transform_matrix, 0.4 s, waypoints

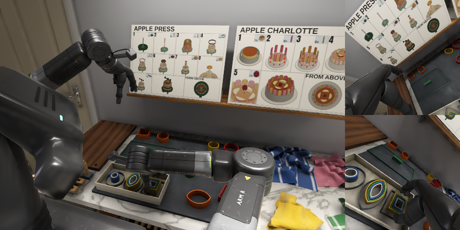R 433 20 918, 0 1 -100, 100 0 0, 57, tips 15 10 124, 24 83 125, 6 83 125, -10 42 57, -22 41 51. L 554 152 1205, 0 0 -100, -100 0 0, 96, tips 15 12 123, 23 -106 124, 6 -106 125, -10 -40 66, -21 -39 60. Base. Camera -76 -231 1505, 83 27 -48, 30 -95 -2
right matrix: 0.003 1.000 0.004 0.433 1.000 -0.003 0.014 0.020 0.014 0.004 -1.000 0.918; gripper: 0.057; thumb: 0.015 0.010 0.124; index: 0.024 0.083 0.125; middle: 0.006 0.083 0.125; ring: -0.010 0.042 0.057; little: -0.022 0.041 0.051
left matrix: 0.001 -1.000 -0.003 0.554 -1.000 -0.001 0.000 0.152 0.000 0.003 -1.000 1.205; gripper: 0.096; thumb: 0.015 0.012 0.123; index: 0.023 -0.106 0.124; middle: 0.006 -0.106 0.125; ring: -0.010 -0.040 0.066; little: -0.021 -0.039 0.060
base: 0.000 0.000 0.000

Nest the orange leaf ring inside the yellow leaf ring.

right matrix: -0.028 1.000 0.004 0.432 1.000 0.028 0.004 -0.006 0.004 0.004 -1.000 0.950; gripper: 0.063; thumb: 0.015 0.008 0.124; index: 0.024 0.085 0.125; middle: 0.006 0.086 0.125; ring: -0.010 0.041 0.064; little: -0.022 0.040 0.057
left matrix: 0.001 -1.000 -0.003 0.554 -1.000 -0.001 -0.001 0.152 0.001 0.003 -1.000 1.205; ring: -0.010 -0.041 0.066; little: -0.021 -0.039 0.059
